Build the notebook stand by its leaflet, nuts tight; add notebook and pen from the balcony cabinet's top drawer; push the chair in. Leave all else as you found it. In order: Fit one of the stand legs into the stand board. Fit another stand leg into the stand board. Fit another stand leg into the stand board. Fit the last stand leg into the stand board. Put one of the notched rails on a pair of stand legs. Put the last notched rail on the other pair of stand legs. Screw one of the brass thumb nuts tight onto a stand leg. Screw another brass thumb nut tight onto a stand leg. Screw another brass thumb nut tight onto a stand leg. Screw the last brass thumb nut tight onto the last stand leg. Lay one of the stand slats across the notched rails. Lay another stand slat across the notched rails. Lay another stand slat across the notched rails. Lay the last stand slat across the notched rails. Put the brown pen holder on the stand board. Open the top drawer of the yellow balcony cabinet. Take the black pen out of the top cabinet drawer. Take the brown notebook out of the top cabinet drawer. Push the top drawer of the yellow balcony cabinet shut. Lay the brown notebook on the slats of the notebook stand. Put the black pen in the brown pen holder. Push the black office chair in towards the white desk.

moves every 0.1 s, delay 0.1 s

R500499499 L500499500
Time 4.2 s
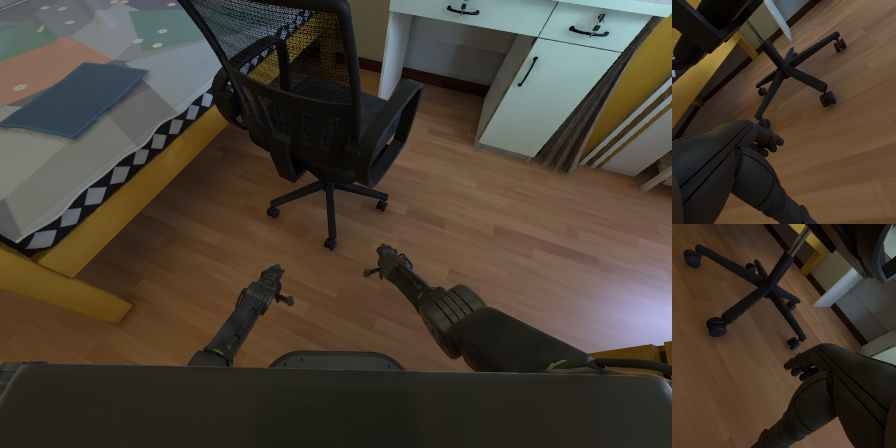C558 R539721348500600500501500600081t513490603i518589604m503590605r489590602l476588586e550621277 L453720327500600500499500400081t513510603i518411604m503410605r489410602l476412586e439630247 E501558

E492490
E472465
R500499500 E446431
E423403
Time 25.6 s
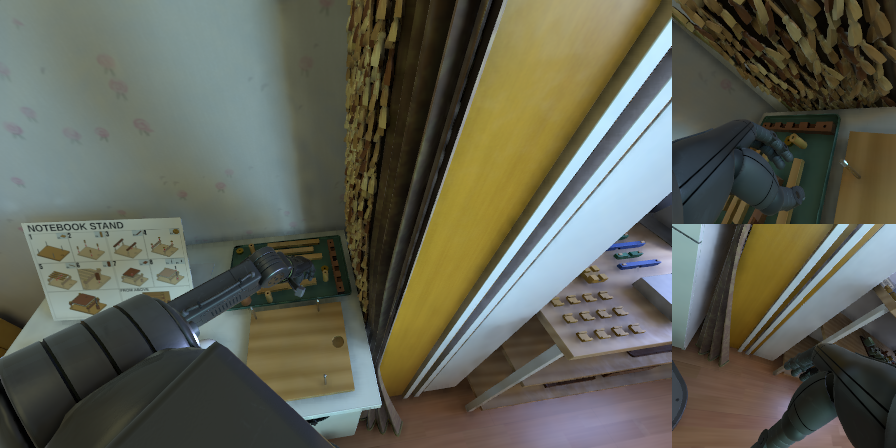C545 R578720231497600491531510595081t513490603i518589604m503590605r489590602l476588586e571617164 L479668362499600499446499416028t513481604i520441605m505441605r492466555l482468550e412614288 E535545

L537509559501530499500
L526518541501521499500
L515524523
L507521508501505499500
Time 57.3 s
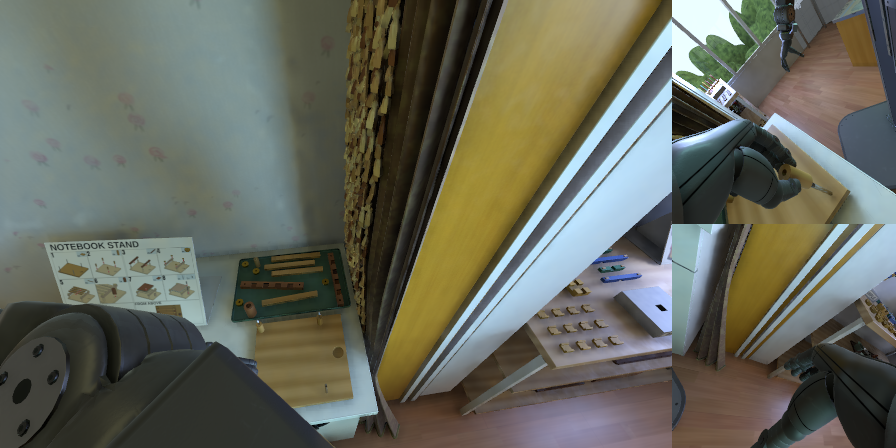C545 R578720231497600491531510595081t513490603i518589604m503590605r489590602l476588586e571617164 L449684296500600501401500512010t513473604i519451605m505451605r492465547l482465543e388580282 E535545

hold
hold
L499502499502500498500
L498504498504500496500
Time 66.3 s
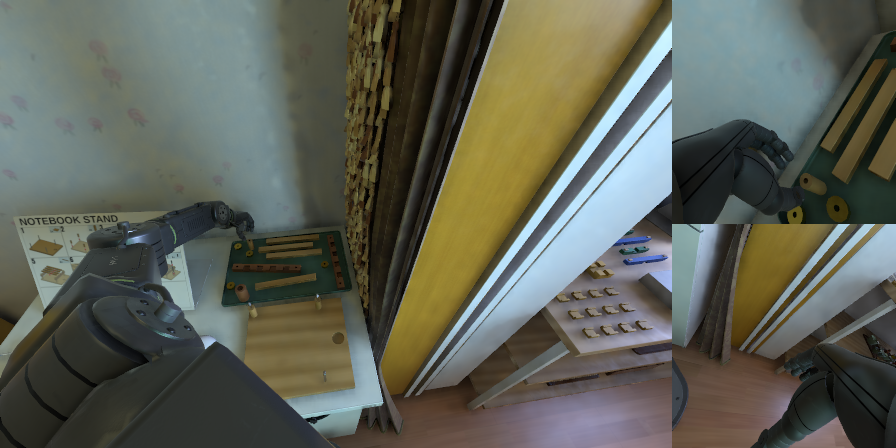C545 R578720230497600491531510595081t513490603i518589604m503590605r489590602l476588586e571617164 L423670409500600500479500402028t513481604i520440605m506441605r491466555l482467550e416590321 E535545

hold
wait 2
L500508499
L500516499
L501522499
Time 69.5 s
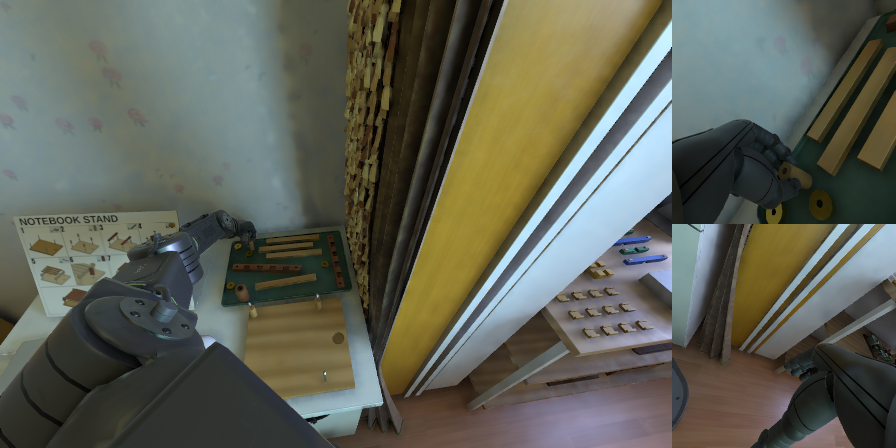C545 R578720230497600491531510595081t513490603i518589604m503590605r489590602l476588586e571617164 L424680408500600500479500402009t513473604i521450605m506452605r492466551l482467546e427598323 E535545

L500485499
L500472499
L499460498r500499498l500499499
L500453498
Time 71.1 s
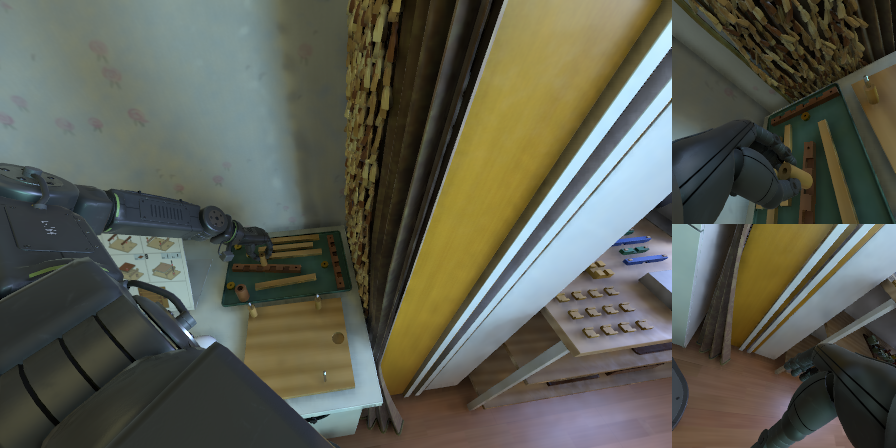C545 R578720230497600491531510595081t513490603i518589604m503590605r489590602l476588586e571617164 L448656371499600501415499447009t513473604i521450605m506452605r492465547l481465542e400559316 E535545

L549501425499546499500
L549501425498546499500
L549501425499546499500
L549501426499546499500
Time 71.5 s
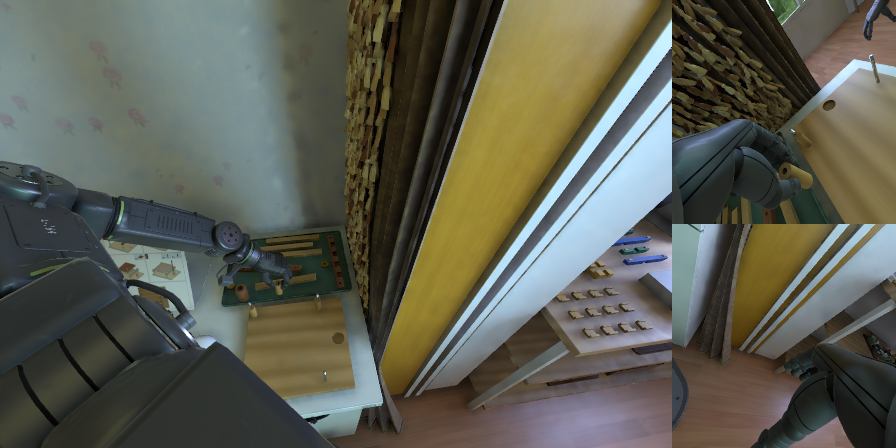C545 R578720231497600491531510595081t513490603i518589604m503590605r489590602l476588586e571617164 L464656348499600501400499493009t513473604i521450605m506452605r492465547l481465542e400560316 E535545

L549501425500546500500
L548501426500545500500e512551501
L547501429500544500500
L545501433500542500500
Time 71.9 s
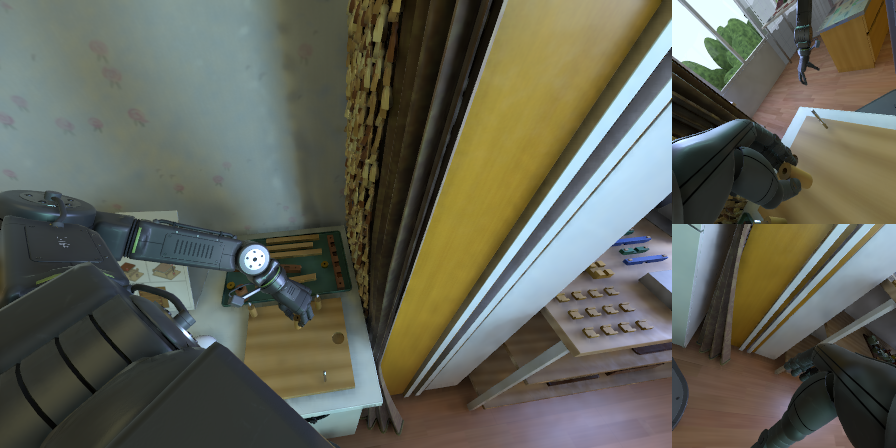C545 R578720231497600491531510595081t513490603i518589604m503590605r489590602l476588586e571617164 L479657324500600500409500541009t513473604i521450605m506452605r492465547l481465542e402571315 E535545

L539501443500536500500
L531500455500528500500
L519500472500518500500
L510499485
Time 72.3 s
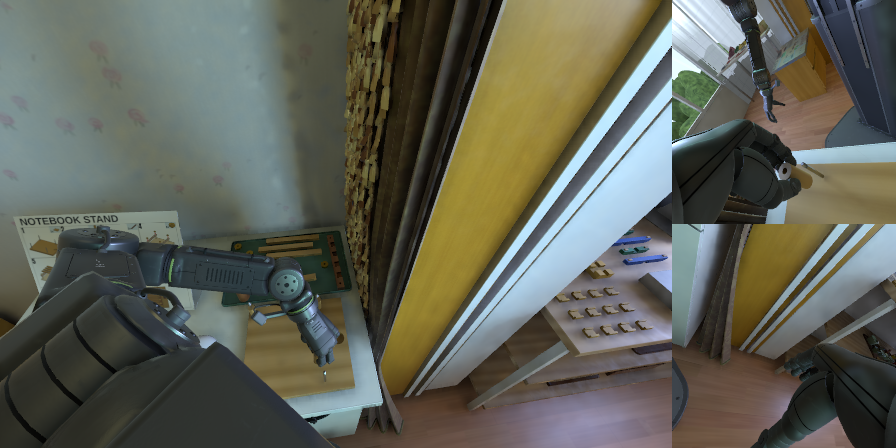C545 R578720231497600491531510595081t513490603i518589604m503590605r489590602l476588586e570618164 L491658306499600500432499574009t513473604i521450605m506452605r492465547l481465542e409589316 E535545

hold
hold
hold
hold
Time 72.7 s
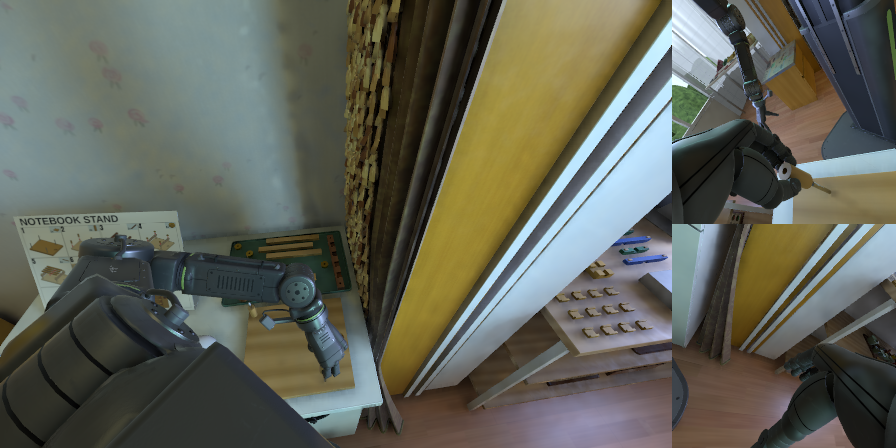C545 R578720231497600491531510595081t513490603i518589604m503590605r489590602l476588586e571618164 L494657302499600500439500579009t513473604i521450605m506452605r492465547l481465542e412592316 E535545

hold
hold
L499501499
hold
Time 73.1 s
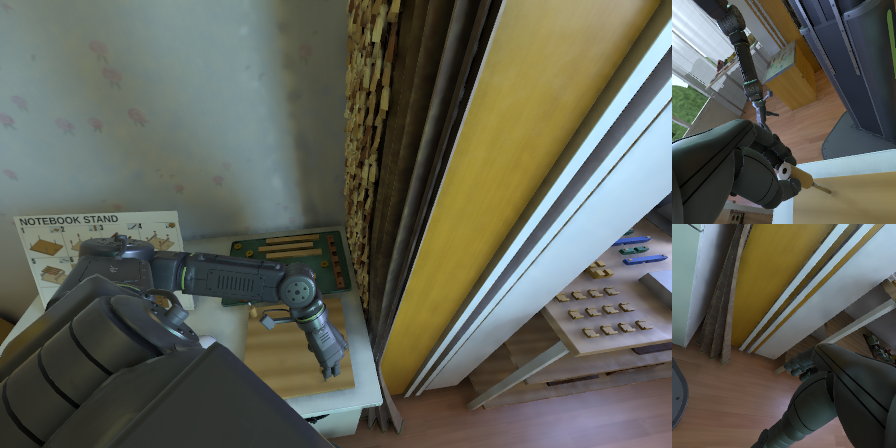C545 R578720231497600491531510595081t513490603i518589604m503590605r489590602l476588586e570618164 L494657302499600500439500579009t513473604i521450605m506452606r492465547l481465542e412592316 E535545

hold
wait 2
L500501500501500497500
L500502500501500494500
L500505499
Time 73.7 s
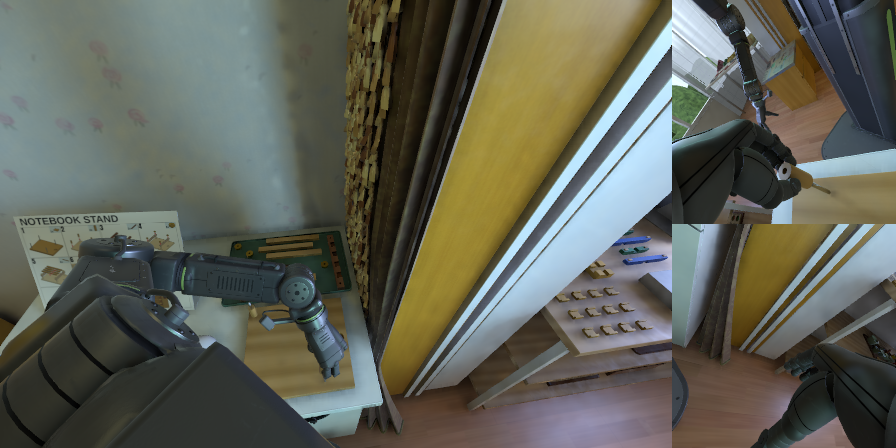C545 R578720231497600491531510595081t513490603i518589604m503590605r489590602l476588586e570618164 L494658302500600500439500579009t513473604i521450605m506452606r492465547l481465542e412592316 E535545

L499509499
L500516499
L500523499
L500529499
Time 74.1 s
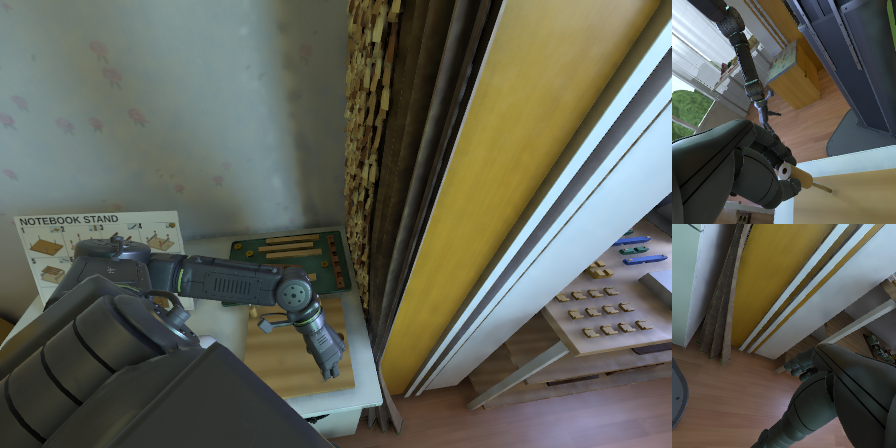C545 R578720231497600491531510595081t513490603i518589604m503590605r489590602l476588586e571618164 L494660302505600501439502579009t513473604i521450605m506452606r492465547l481465542e411592315 E535545

L500532499
L500533499
L500531499
L500525500
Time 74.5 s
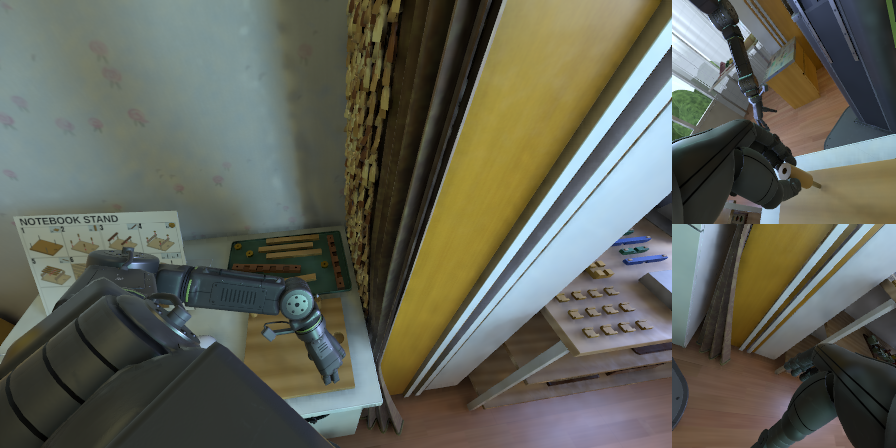C545 R578720231497600491531510595081t513490603i518589604m503590605r489590602l476588586e570618164 L494670302505600500439503579009t513473604i521450605m506452606r492465547l481465542e413598313 E535545

L500518500
hold
L500505499
hold
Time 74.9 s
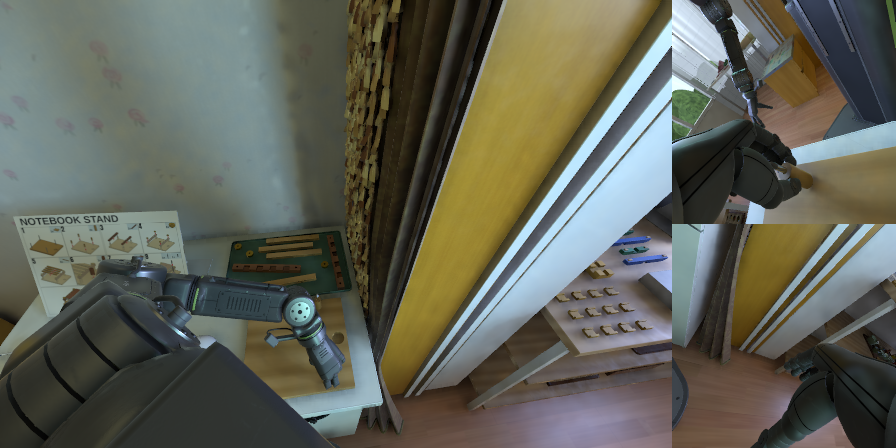C545 R578720231497600491531510595081t513490603i518589604m503590605r489590602l476588586e571618164 L494677302505600501439502579009t514473604i521450605m506452605r492465547l481465542e415601312 E535545

hold
Lt500489497i498506498m499506497r500499500
Lt500496499i499502499m500502499r500499500
Lt500501500i500499500m500499500r500501500
Lt500501500i501499500m500498500r500501500
Lt500501500i500498500m500498500
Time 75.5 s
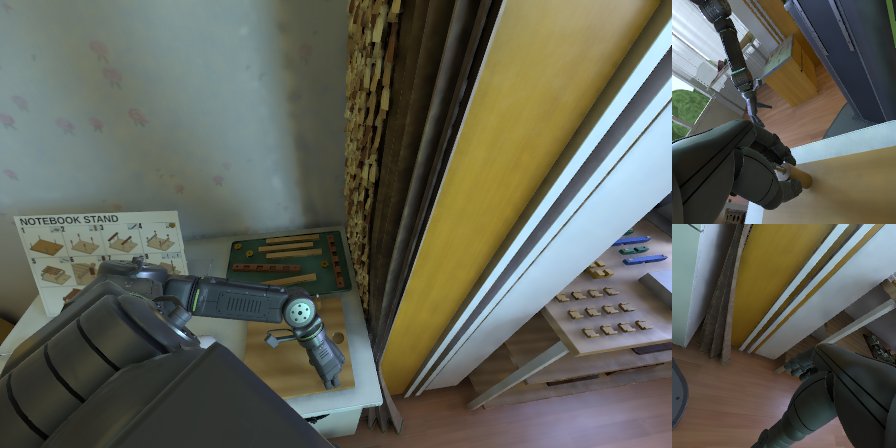C545 R578720231497600491531510595081t513490603i518589604m503590605r489590602l476588586e570618164 L494677302505600501439502579012t514475604i520449605m506451605r492465547l481465542e415601312 E535545

Lt500502500i500497500m500497500
Lt500506500i500494500m500493500r500500501l500501501
Lt500507500i500493500m500490500r500501503l501502502
Lt499504500m500492500r500501506l500501503
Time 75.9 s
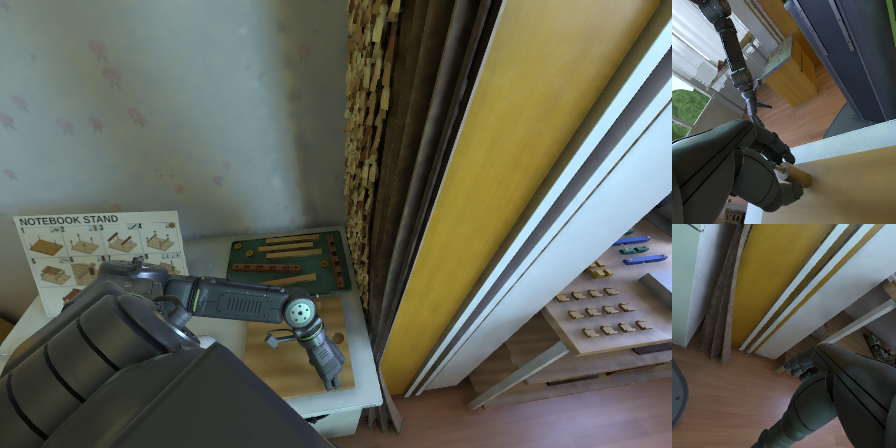C545 R578720231497600491531510595081t513490603i518589604m503590605r489590602l476588586e570617164 L494677302505600501439502579020t513478604i521444605m506446605r492465547l481465543e415601312 E535545

Ll501502504
Ll500501505
Lr500500502
Lr500500502
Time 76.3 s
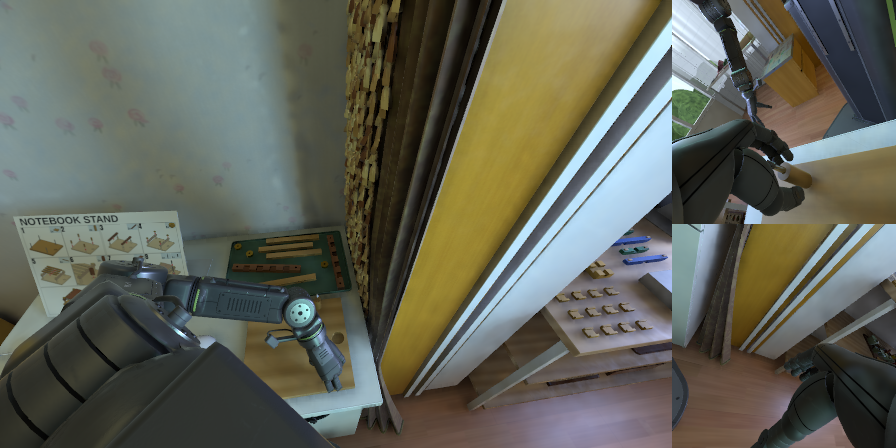C545 R578720231497600491531510595081t513490603i518589604m503590605r489590602l476588586e570618164 L494677302505600501439502579028t513481604i521440605m506440605r492466553l482468548e415601312 E535545

hold
Lr500500502l501500501
Li499500500
hold
L499498500t500502500i499498500m500498500
L499486500
L499473500500499500500
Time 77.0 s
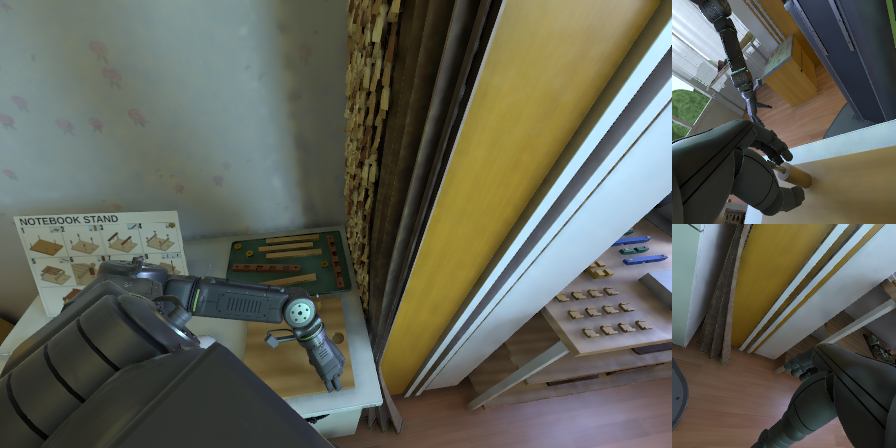C545 R578720231497600491531510595081t513490603i518589604m503590605r489590602l476588586e570618164 L494677302505600501439502579030t513482604i520439605m506439605r492466555l483467550e415601312 E535545

L498460503500497500500
L494454509500492500500
L486462522500481500500
L477475536499469500500
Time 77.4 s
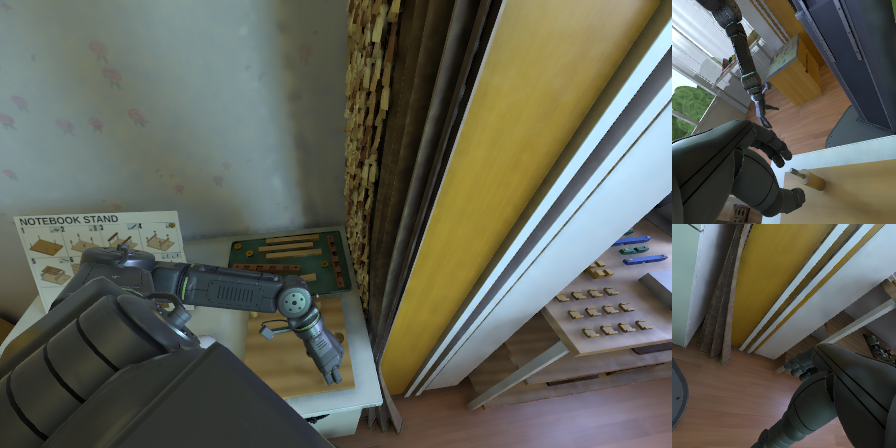C545 R578720231497600491531510595081t513490603i518589604m503590605r489590602l476588586e570618164 L493665303505600501435502576032t513483604i519438605m506438605r492466556l483467550e411595314 E535545

L471488546499460500500
L467495552499456500500
L466498554499454500500
L466499555499454500500
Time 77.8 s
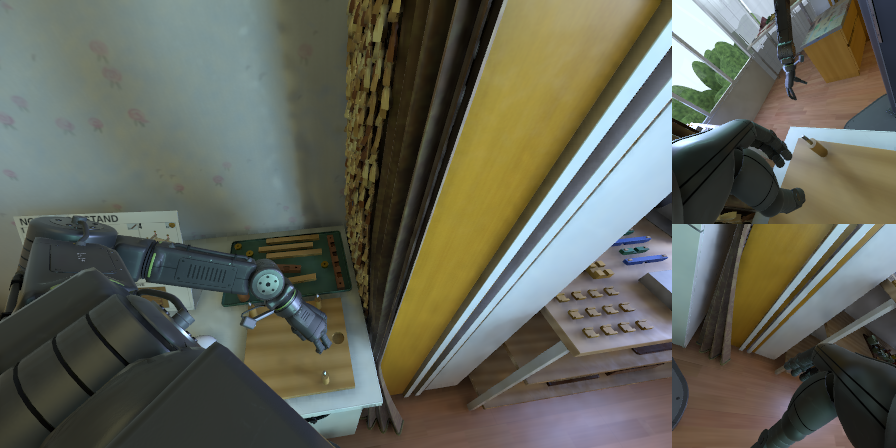C545 R578720231497600491531510595081t513490603i518589604m503590605r489590602l476588586e571618164 L484661317504600501410503544032t513483604i519438605m506438605r492466556l483467550e403580314 E535545

L466500554499454500500
L467500553500455500500
L471500546500461500500
L476499537500468500500
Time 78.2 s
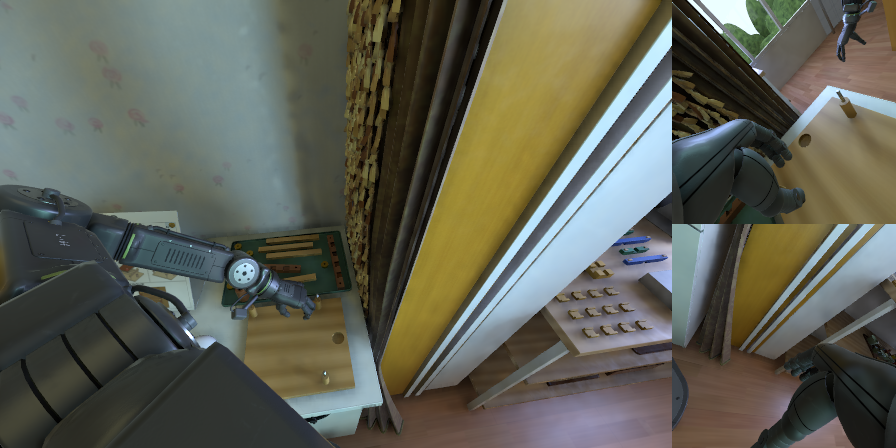C545 R578720231497600491531510595081t513490603i518589604m503590605r489590602l476588586e571618164 L474661334503600501400503496032t513483604i519438605m506438605r492466556l483467550e400567315 E535545

L482500527500477500500
L487500520500483500500
L490500516501486500500
L491499514501488500500
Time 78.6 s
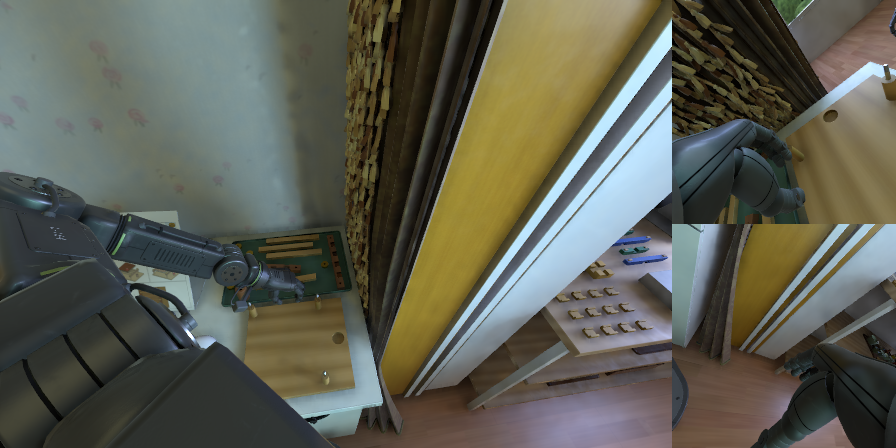C545 R578720231497600491531510595081t513490603i518589604m503590605r489590602l476588586e571618164 L468661343502600501405503470032t513483604i519438605m506438605r492466556l483467550e400563315 E535545

L491499514501488500500
L491499513500488501500
L492500513500488501500
L492499514500487500500
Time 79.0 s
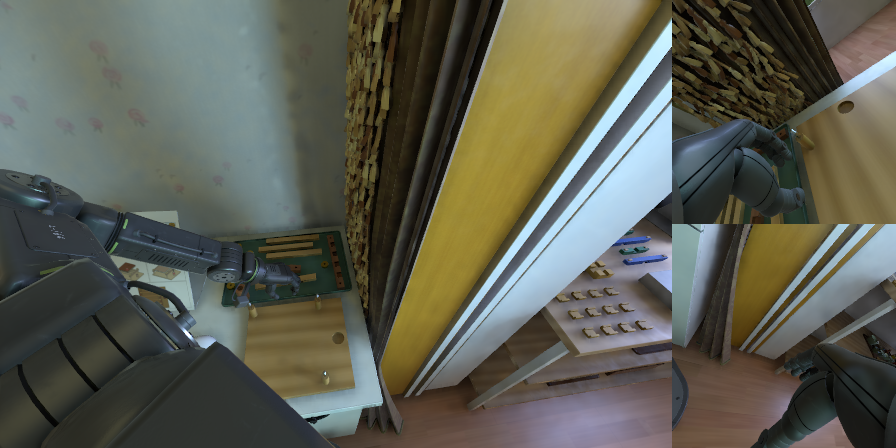C545 R578720231497600491531510595081t513490603i518589604m503590605r489590602l476588586e571618164 L466661347502600502409502459032t513483604i519438605m506438605r492466556l483467550e400562315 E535545

L490499518501484500500
L487499523500480500500
L480499533500472500500
L474499542500464500500
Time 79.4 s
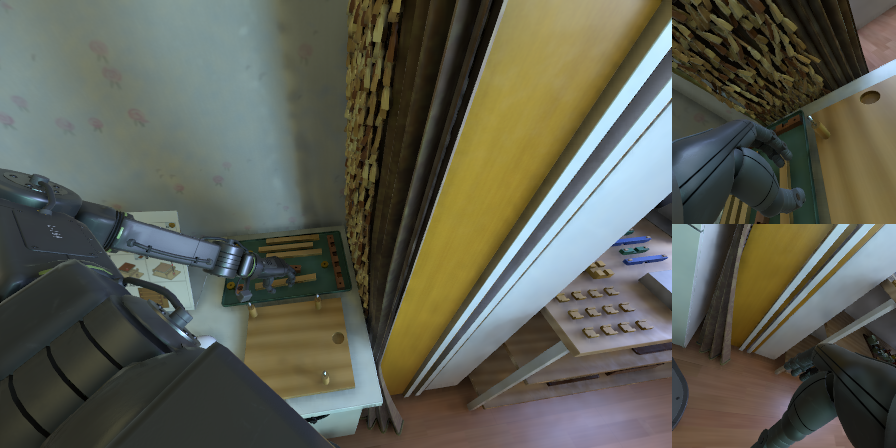C545 R578720231497600491531510595081t513490603i518589604m503590605r489590602l476588586e571618164 L462661353501600501418502443032t513483604i519438605m506438605r492466556l483467550e400562315 E535545

L470499549500458500500
L468499553500454500500
L467499554499453500500
L468500553499454500500
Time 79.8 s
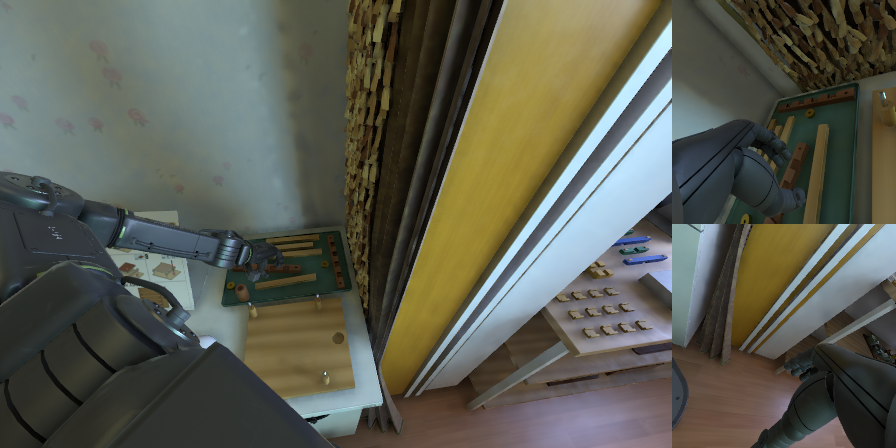C545 R578720231497600491531510595081t513490603i518589604m503590605r489590602l476588586e571618164 L453661368501600501449501414032t513483604i519438605m506438605r492466556l483467550e400563315 E535545

L470504548499458500500
L475511540499465501500
L483521527500476501500
L491528514500486501500
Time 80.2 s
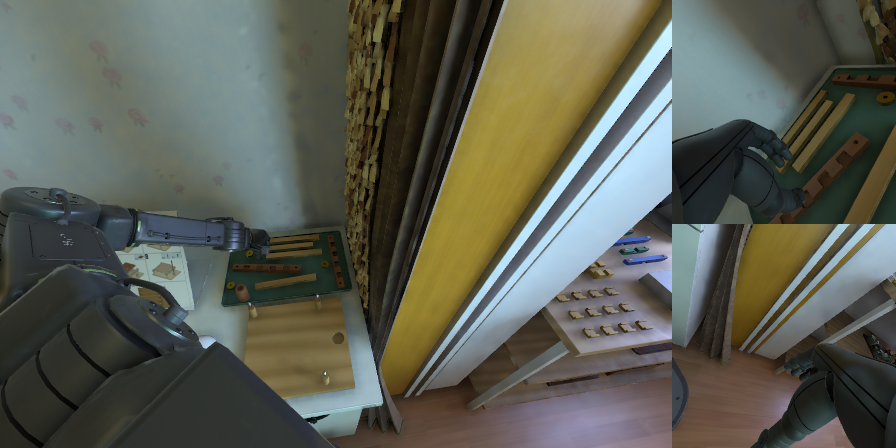C545 R578720230497600491531510595081t513490603i518589604m503590605r489590602l476588586e571618164 L443663383501600500491500400032t513483604i519438605m506438605r492466556l483467550e402569316 E535545

L496524505
hold
hold
hold
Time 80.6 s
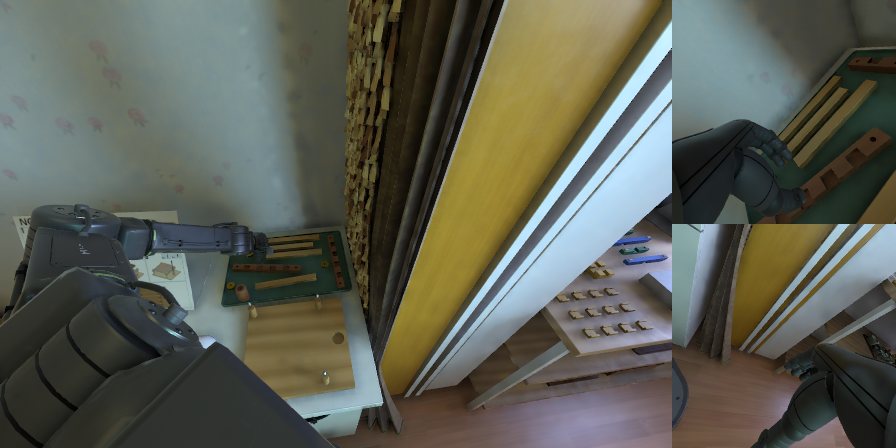C545 R578720230497600491531510595081t513490603i518589604m503590605r489590602l476588586e571617164 L442670385500600500499500400032t513483604i519438605m506438605r492466556l483467550e405577317 E535545

hold
L501512499
L501524499
L501535499
L500538499
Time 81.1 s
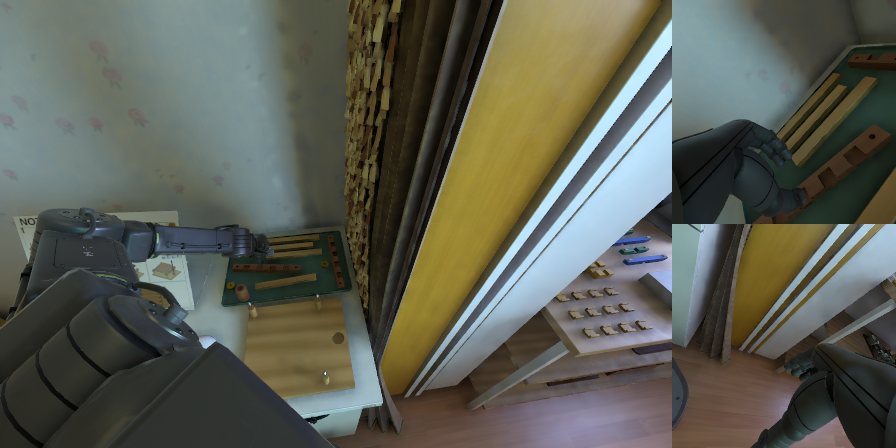C545 R578720231497600491531510595081t513490603i518589604m503590605r489590602l476588586e571618164 L442673385500600500499500400032t513483604i519438605m506438605r492466556l483467550e406580317 E535545

L500534499
L500527498
L500516498
hold
